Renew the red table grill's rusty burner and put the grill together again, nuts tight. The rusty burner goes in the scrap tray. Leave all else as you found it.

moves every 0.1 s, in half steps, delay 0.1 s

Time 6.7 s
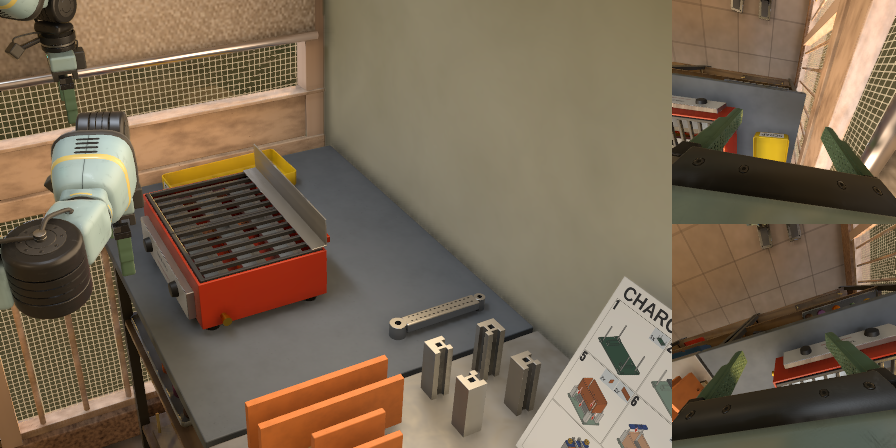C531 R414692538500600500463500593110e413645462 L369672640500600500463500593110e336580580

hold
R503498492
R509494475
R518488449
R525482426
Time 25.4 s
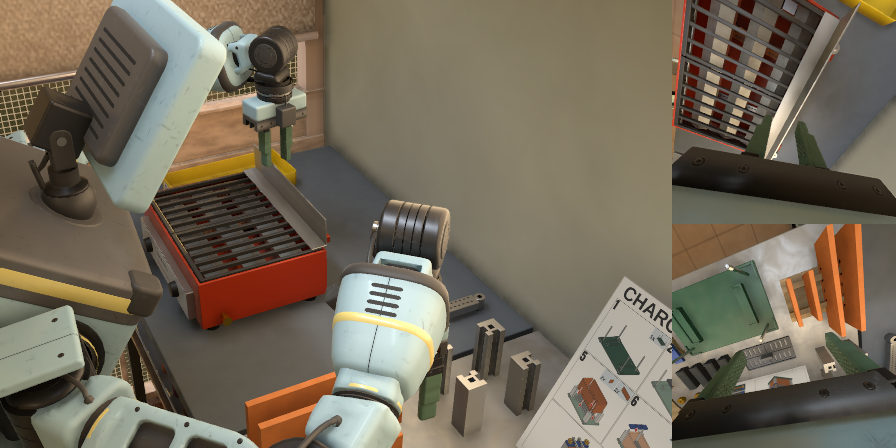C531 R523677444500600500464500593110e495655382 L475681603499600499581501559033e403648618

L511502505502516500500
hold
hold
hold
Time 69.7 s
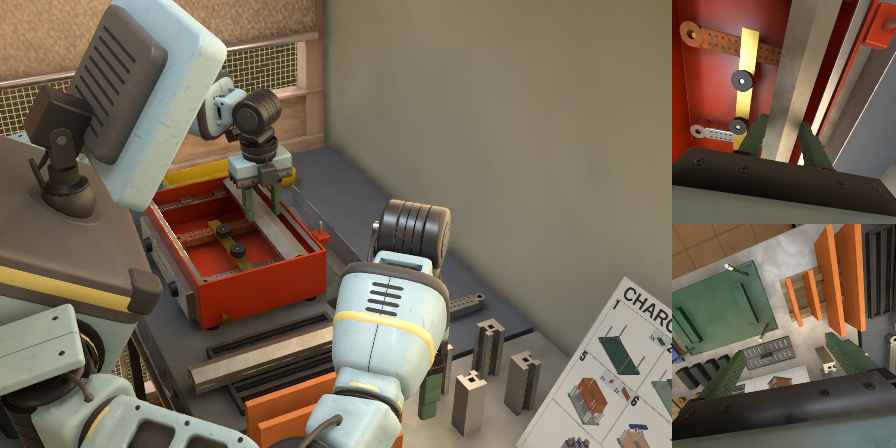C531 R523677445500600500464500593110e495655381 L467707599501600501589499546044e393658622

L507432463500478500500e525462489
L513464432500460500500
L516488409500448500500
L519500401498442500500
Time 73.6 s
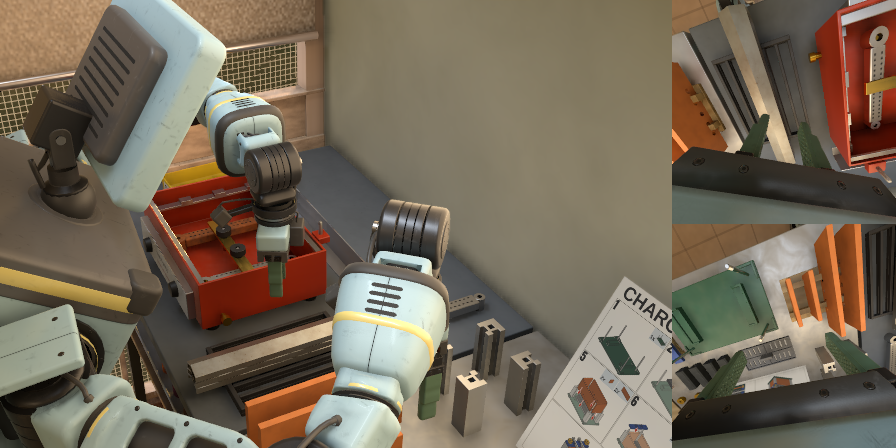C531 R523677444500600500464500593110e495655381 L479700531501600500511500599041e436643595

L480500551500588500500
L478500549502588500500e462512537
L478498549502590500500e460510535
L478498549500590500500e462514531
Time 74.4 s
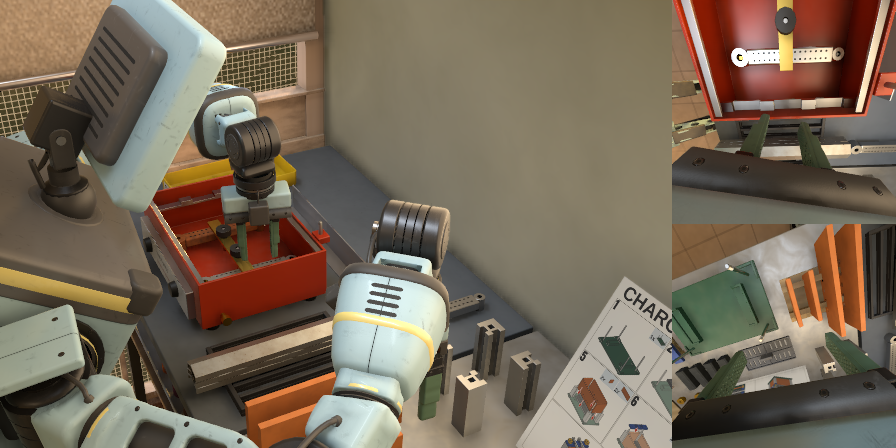C531 R523677444500600500464500593110e495655381 L469700553501600500599500513041e419651611

L478498549502590500500
L478500549500590502500
L478498551500590502500
L480498551502590500500e452510520
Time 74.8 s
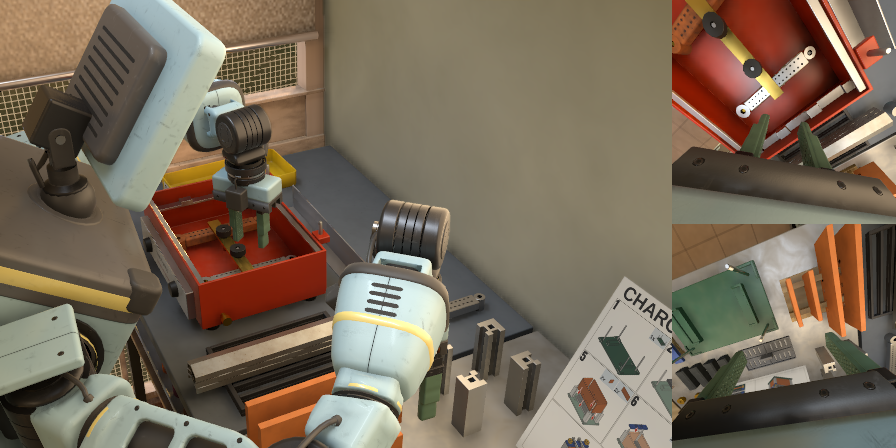C531 R523677444500600500464500593110e495655381 L464700564500600500586500449041e410654617

L478500549502590500500e452508518
L478498549500590500500e452510516
L480498549500588500500e453510514
L482498545500580500500e459510511
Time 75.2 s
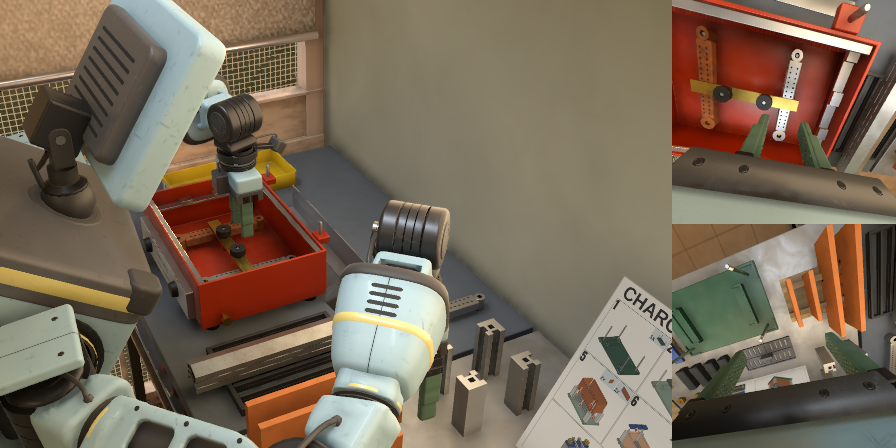C531 R523677444500600500464500593110e495655381 L460700575500600500537500407041e399657621

L486500534502562500500e472506506
L491500521502540500500
L497500510500520500500
hold
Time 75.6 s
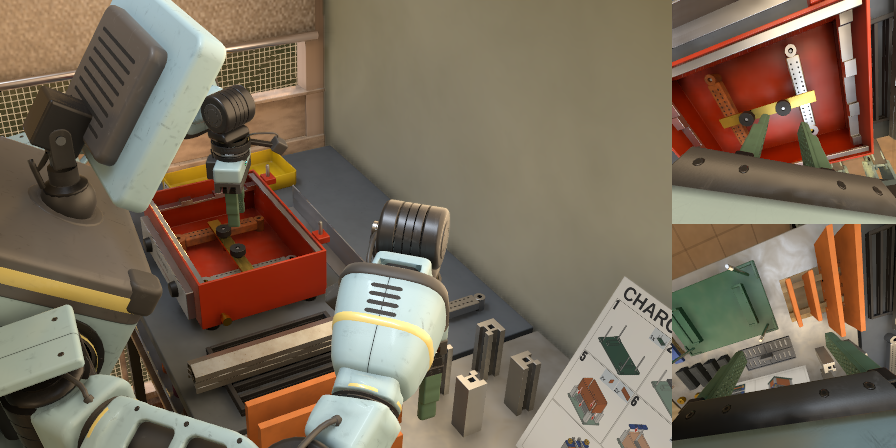C531 R523677444500600500464500593110e495655382 L456699582501600501491501400041e392658622

hold
hold
hold
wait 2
L500512498
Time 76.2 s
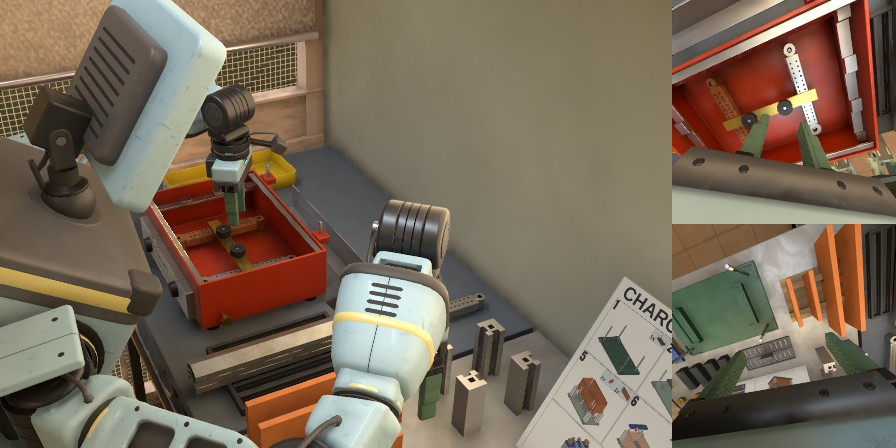C531 R523677444500600500464500593110e495655382 L456699582501600500489500401041e392658623

L498528498
L498550498
L498564498
L500560498
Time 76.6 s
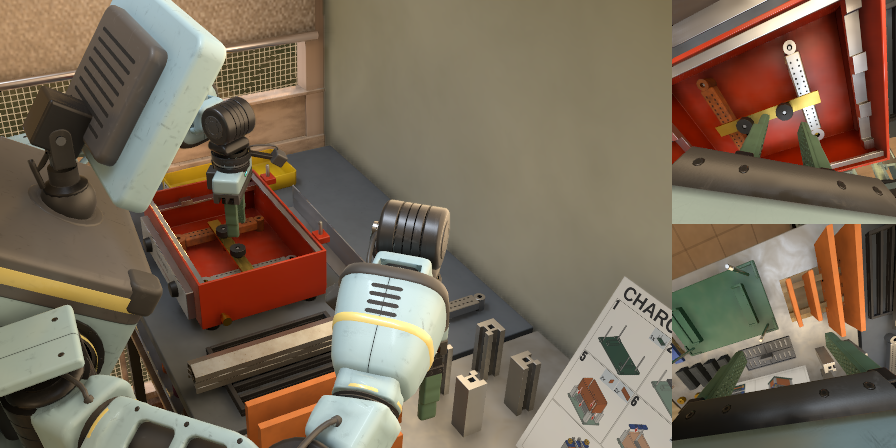C531 R523677444500600500464500593110e495655382 L456707582500600500489500401041e392660623

L500548498
L500536498
L500528500
L500514500
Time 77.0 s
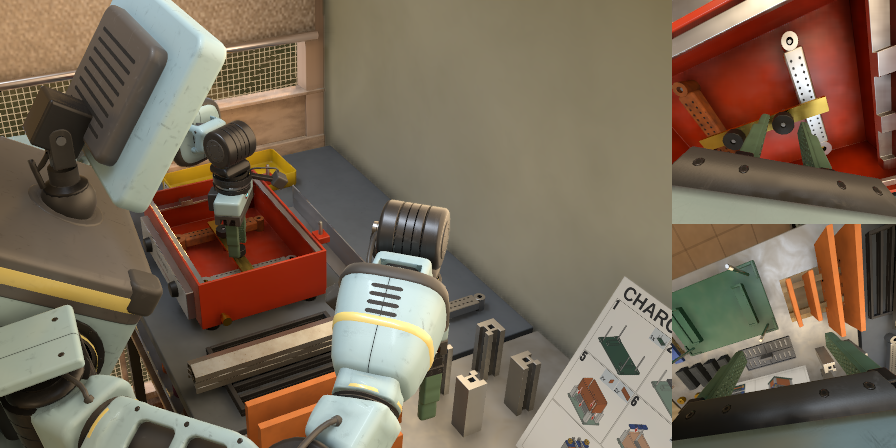C531 R523677444500600500464500593110e495655382 L456717582500600501489501401041e391665623

hold
hold
L500500500500500500460
hold
hold
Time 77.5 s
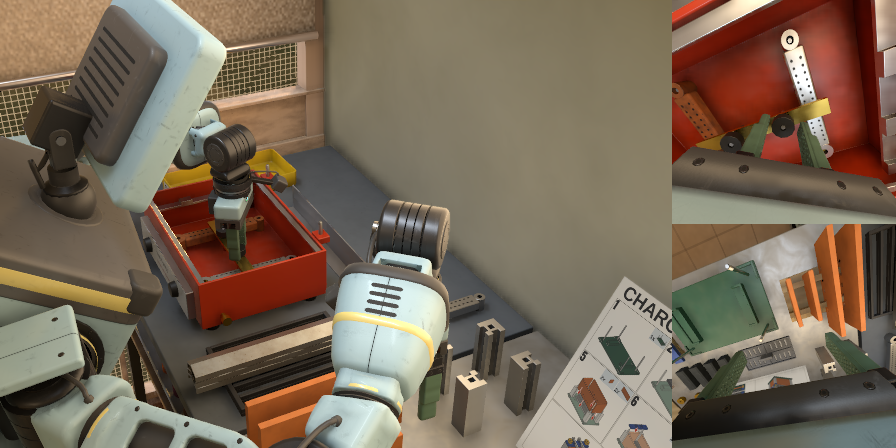C531 R523677444500600500464500593110e495655382 L456718582501600501489501401032e391666623

hold
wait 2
L500500498498482502500e502492500
L498500498498460500500
L498500498498428500500
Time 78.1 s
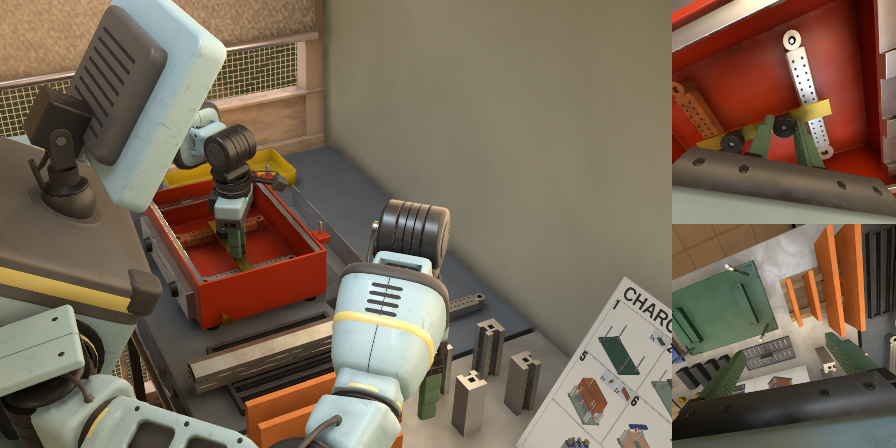C531 R523677444500600500464500593110e495655382 L456718582501600501493501400029e391665623

L500500498498402500500
L500500498498388500500e502500500
L500500498498386500500
L500500498498386500500
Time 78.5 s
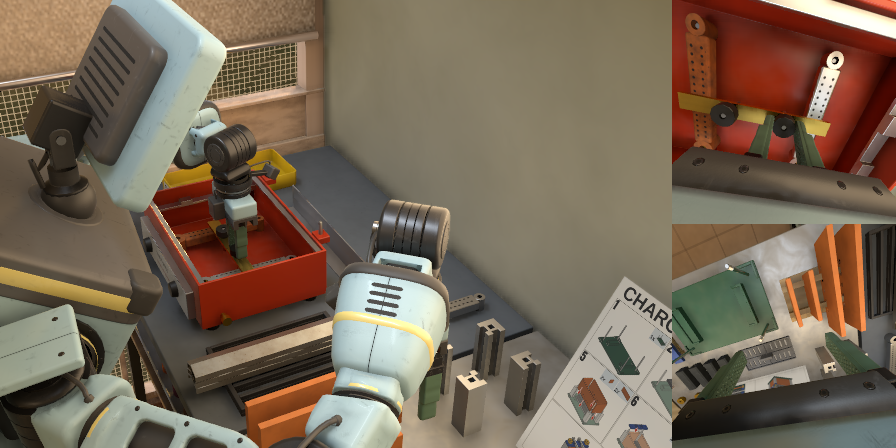C531 R523677444500600500464500593110e495655382 L456718582500600501555501416029e391665623

L500500498498388498500e496496501
L499500496498388498500
L499500496498388498500
L501500496498386498500
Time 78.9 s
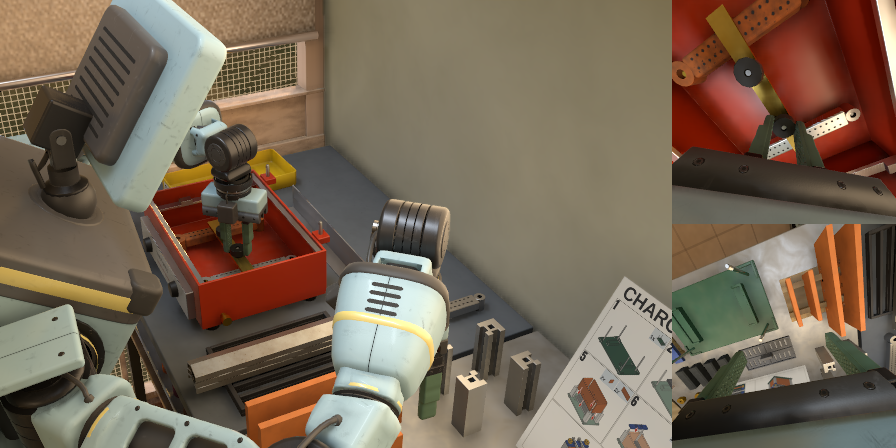C531 R523677444500600500464500593110e495655382 L456718582499600501599501484029e392664623

L501500496498388498500e498496500
L502500498500388498500
L502500498500388498500
L502500498500386498500
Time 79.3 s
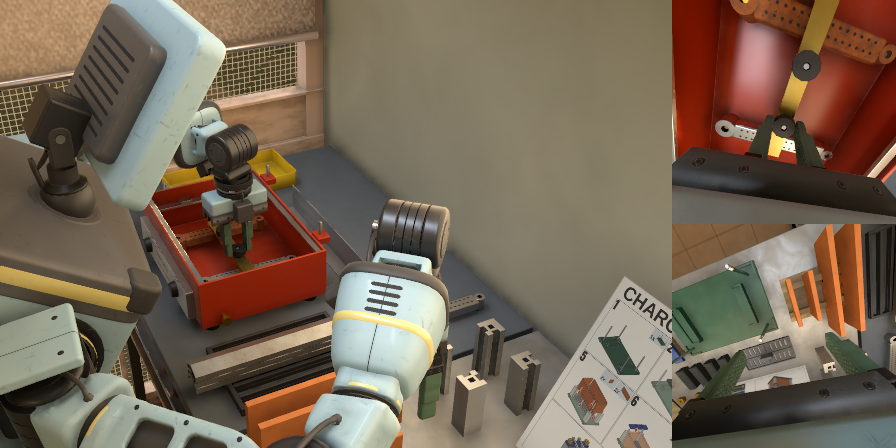C531 R523677445500600500464500593110e495655381 L456718582499600501579500562029e392664623

L502500498500386498500e498496500
L502500498502386498500
L502500498502386498500
L502500500502386498500
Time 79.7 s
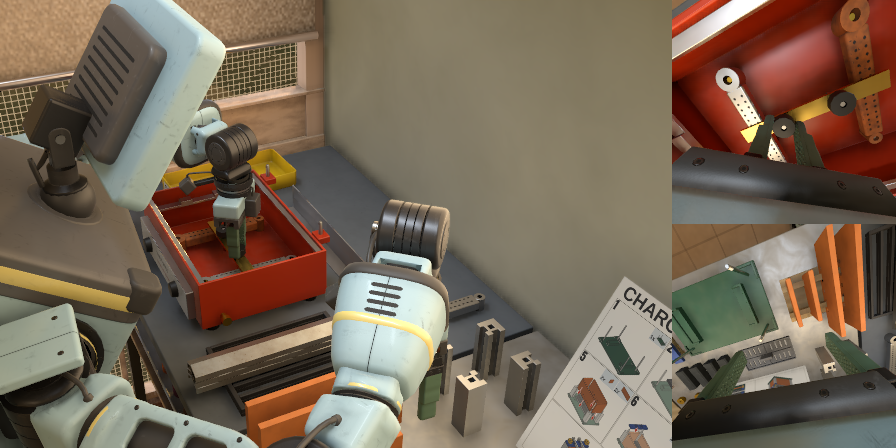C531 R523677444500600500464500593110e495655381 L456718582499600500507500600029e391664623

L502500500502388498500e500498500
L502500500502388498500
L502500500502388500500
L502500500502386500500e502498500
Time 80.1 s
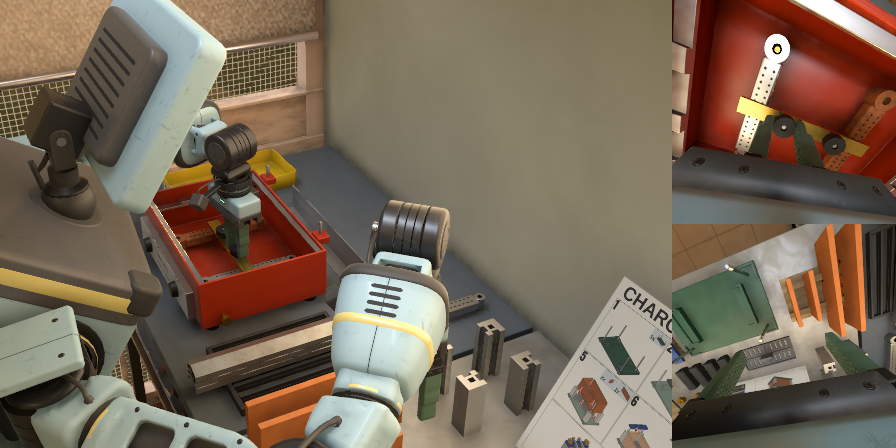C531 R523678444500600500464500593110e495656382 L456718582500600499432500573029e391664623

L502500500502386500500
L502500500502388500500
L500500500502392500500e500494500
L500500500502414502500
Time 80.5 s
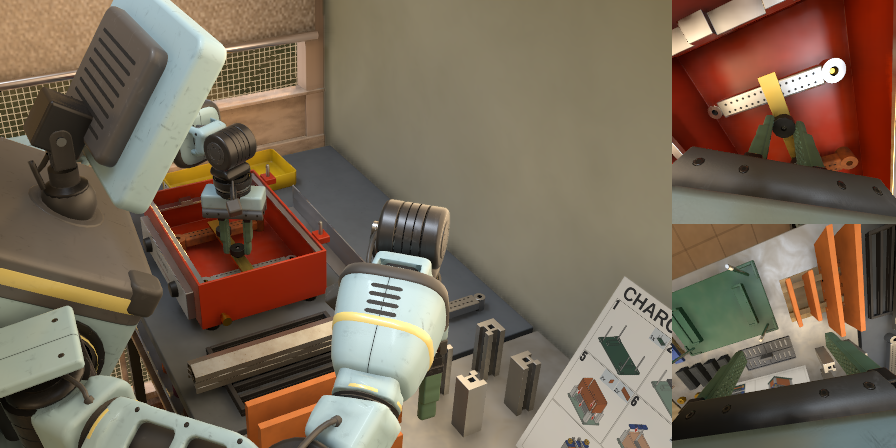C531 R523677444500600500464500593110e495655382 L456718582500600500400500498029e391665623

L500500500500444502500
L500500500500472502500
L500500500500490502500
hold
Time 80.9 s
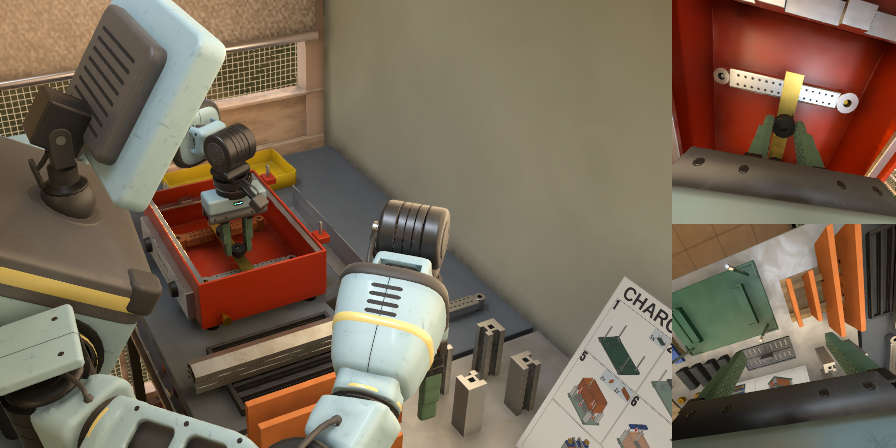C531 R523677444500600500464500593110e495655381 L456718582501600500411501455029e391664623

hold
L500500500500500502512
hold
hold
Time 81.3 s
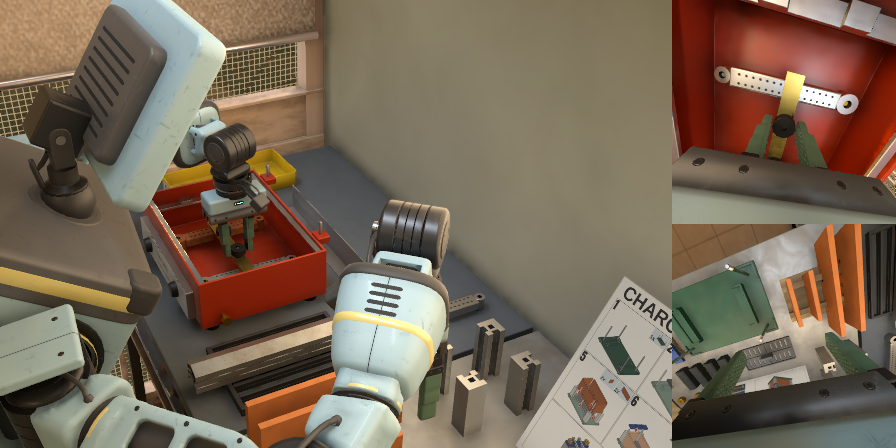C531 R523677444500600500464500593110e495655381 L456718582500600500411500454040e391664623

hold
L500500500500510500500
L500500500500528500500
L500500500500556500500
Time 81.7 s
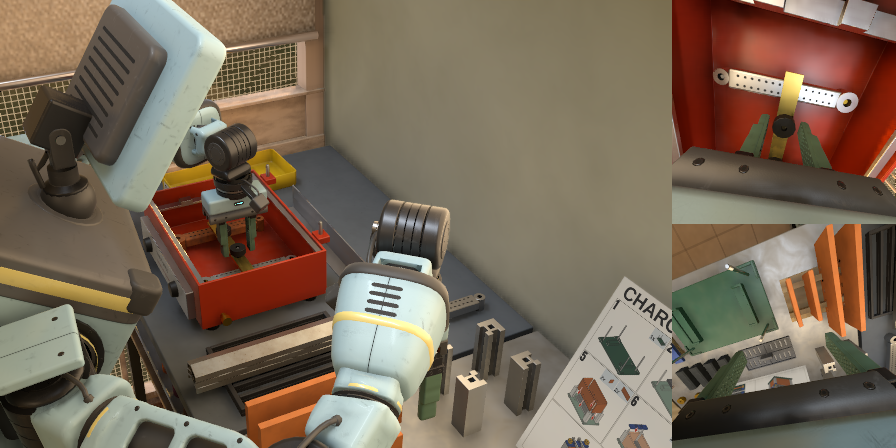C531 R523677444500600500464500593110e495655381 L456718582500600500409500459041e391664623

L500500500500586500500
L500500500500604500500e500494500
L500500502500612500500
L500500500500612500500
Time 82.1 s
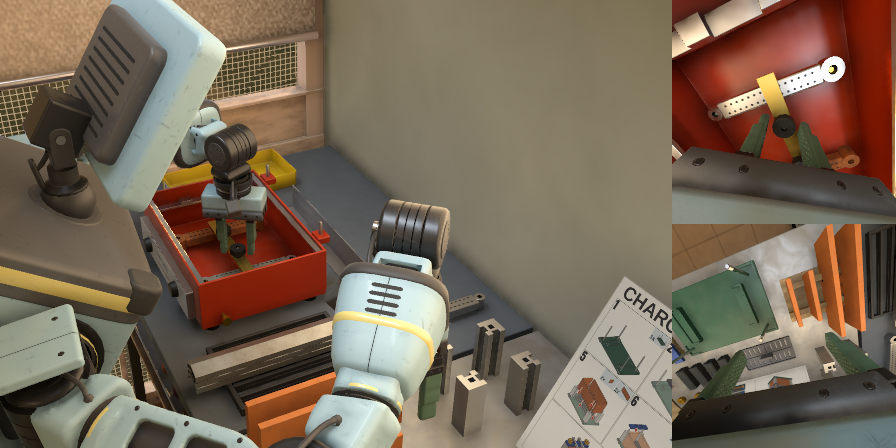C531 R523677444500600500464500593110e495655381 L456718582500600500402500522041e391664623

L500500500500612500500
L500500500500612500500
L500500500500612500500e500496500
L500500500500612500500
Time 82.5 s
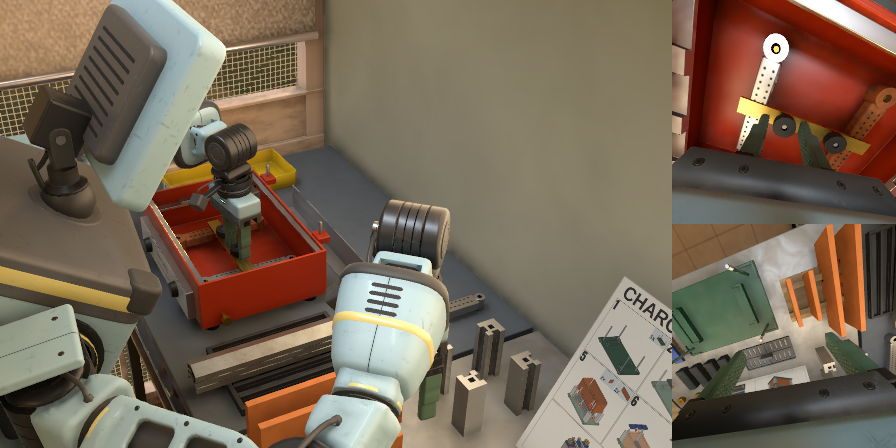C531 R523677444500600500464500593110e495655381 L456718582500600500450500587041e391665623

L500498500500612500500
L500500500500612500500
L500500500500612498500e498498500
L500502500500612500500
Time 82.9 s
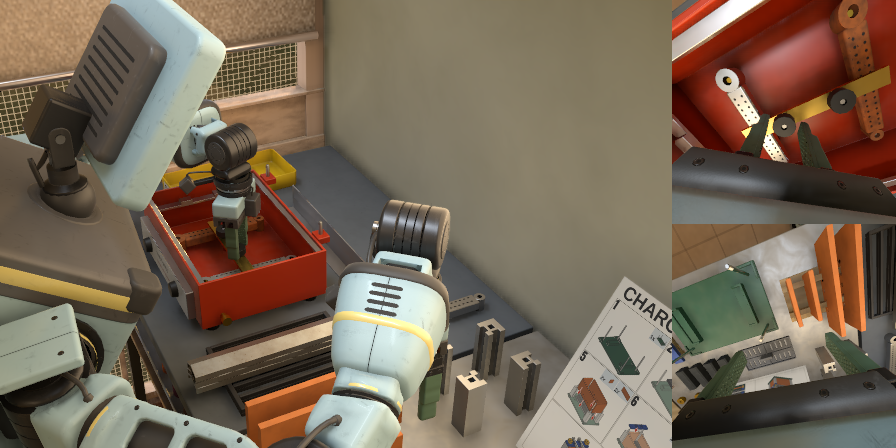C531 R523677444500600500464500593110e495655381 L456718582500600500530500595041e391665623

L500500500502612500500
L500500500502612500500e500498500
L500500500500612500500
L500500500500612500500
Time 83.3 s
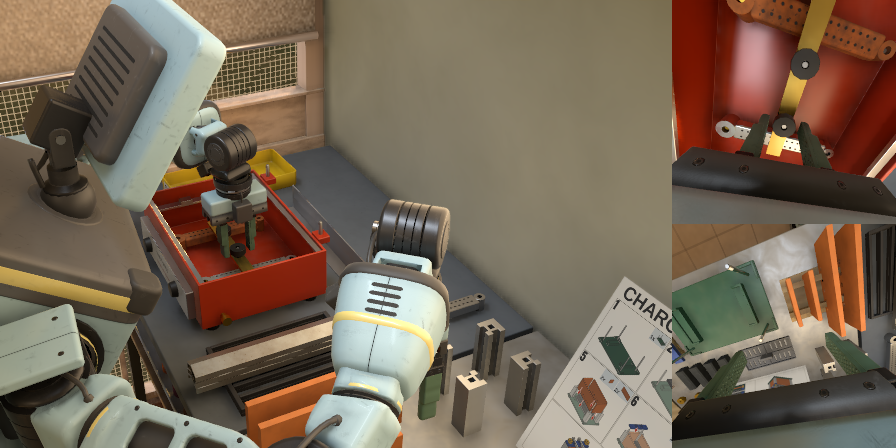C531 R523677444500600500464500593110e495655381 L456718582500600501591500542041e391665623

L500500500500612500500
L500500500500612500500e500496500
L500500500500612500500
L500500500500612500500
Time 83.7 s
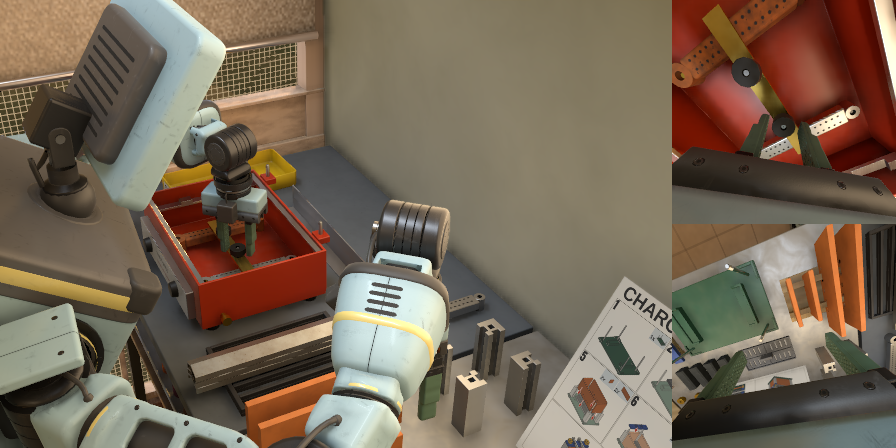C531 R523677444500600500464500593110e495655381 L456718582500600500592500462041e391665623

L500500500500612500500
L500500500500612500500e500496500
L500500500500614500500
L500500500500598500500
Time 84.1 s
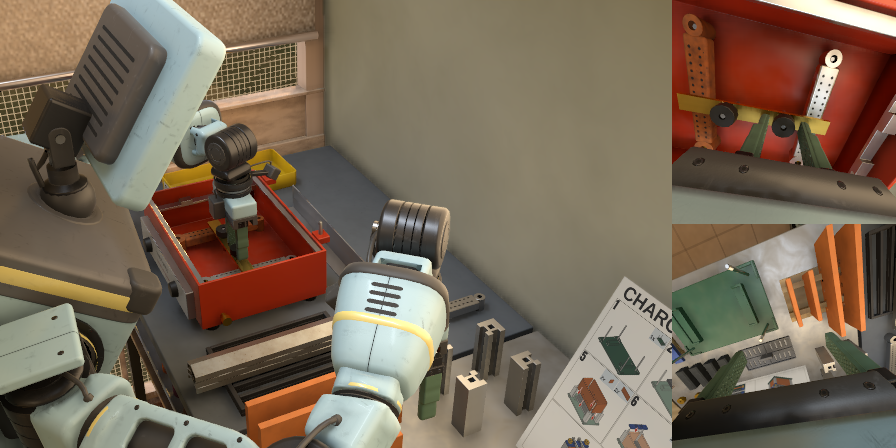C531 R523677444500600500464500593110e495655381 L456718582500600500534500406041e391665623

L500500500500572500500
L500500500500542500500
L500500500500518500500
hold
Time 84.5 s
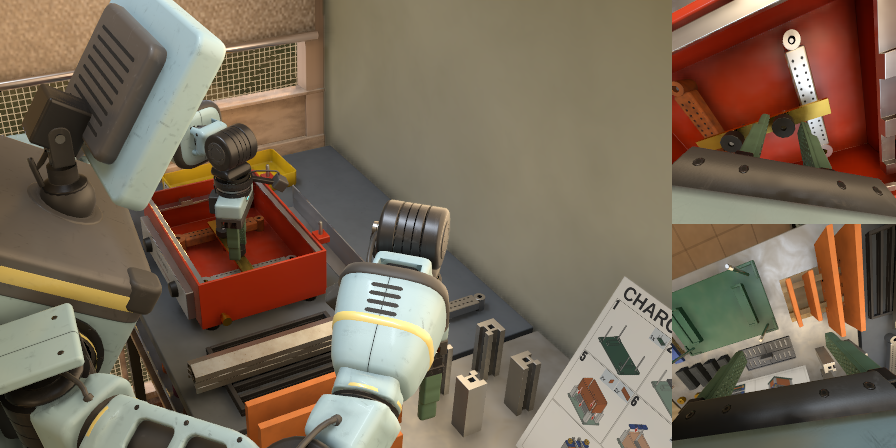C531 R523677444500600500464500593110e495655381 L456718582500600500489500401041e391665623

hold
L500500500500498498460
hold
L500500500500500500500
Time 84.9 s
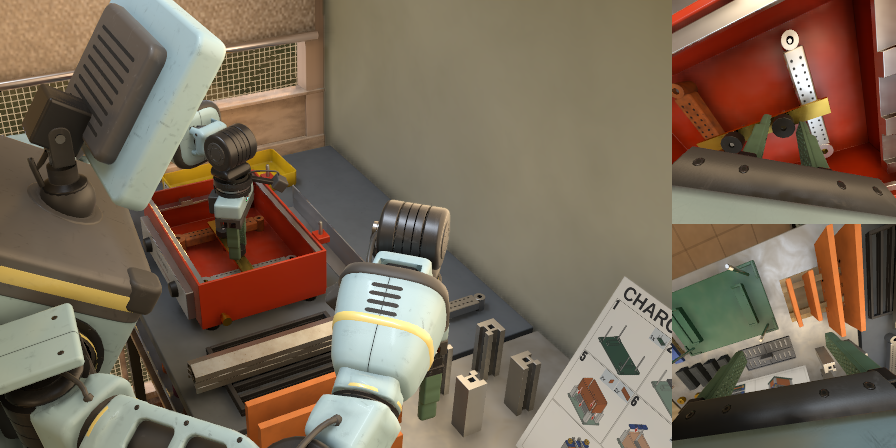C531 R523677444500600500464500593110e495655381 L456718582500600500488500401029e391665623

hold
L500500500500490500500
L500500500500472500500
L500500500500444500500e502494500
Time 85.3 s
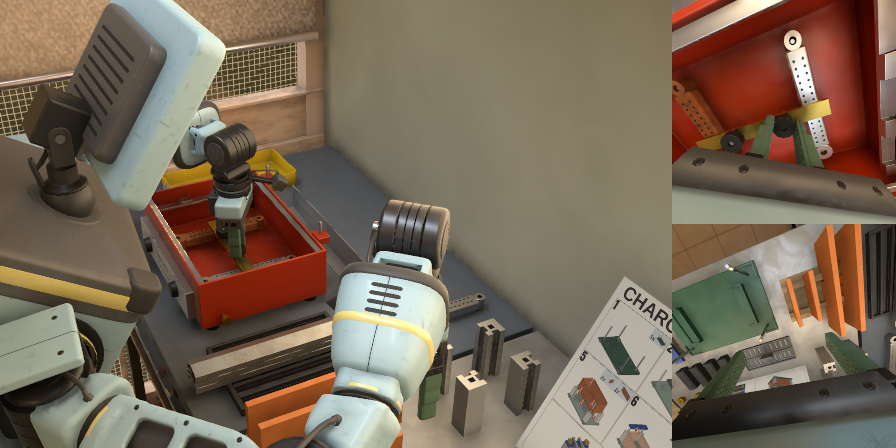C531 R523677444500600500464500593110e495655381 L456718582500600500494500400027e391665623

L500500500500414500500
L500500500500396500500
L500500500498390500500
L500500500498388500500e498496500
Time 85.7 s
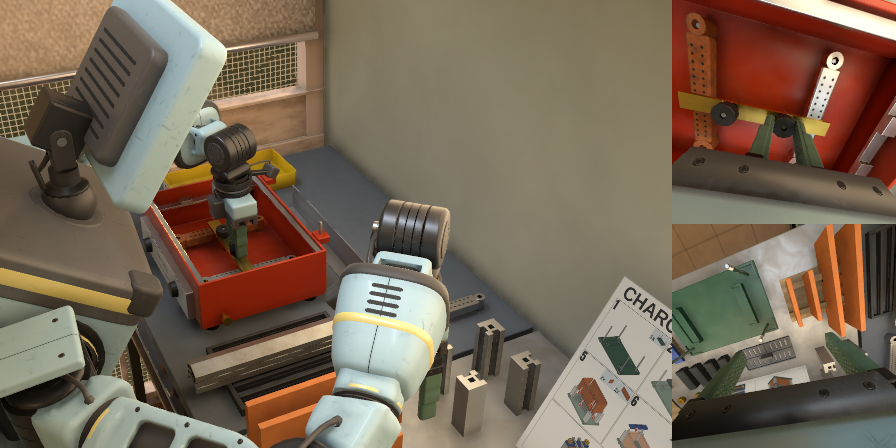C531 R523677444500600500464500593110e495655382 L456718582500600501555500416027e391665623

L500500498498386500500
L500500498498386500500
L500500498498388500500
L500500498498388498500e496494501
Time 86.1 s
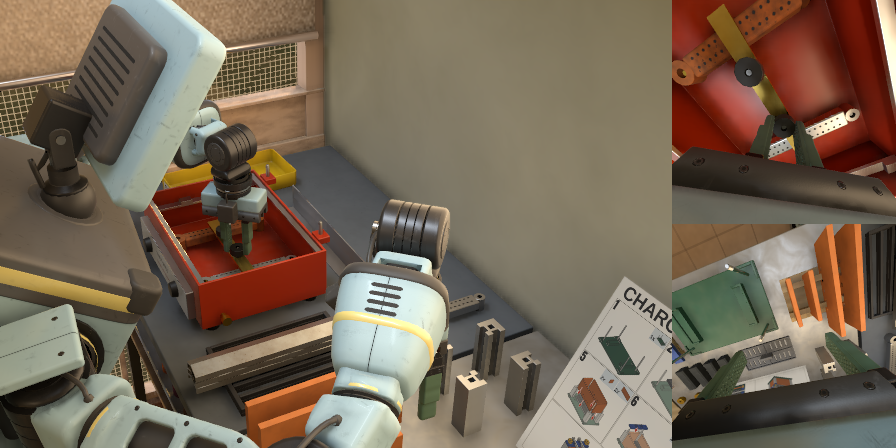C531 R523677444500600500464500593110e495655382 L456718582500600501599500484027e391665623

L500500498498388498500
L500500498498388498500
L502500498500386498500
L502500498500388498500
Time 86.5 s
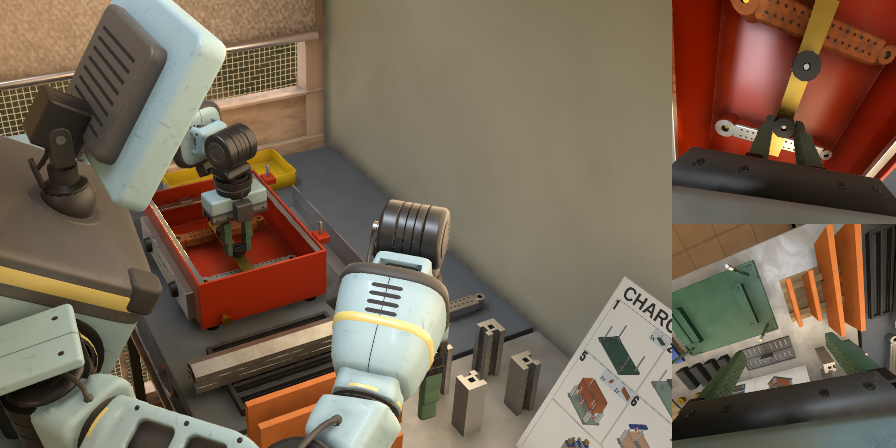C531 R523677444500600500464500593110e495655381 L456718582499600501578500562027e391664623

L502500500500388498500e498496500
L502500500500388498500
L502500500500388498500
L502500500500386498500e498498500
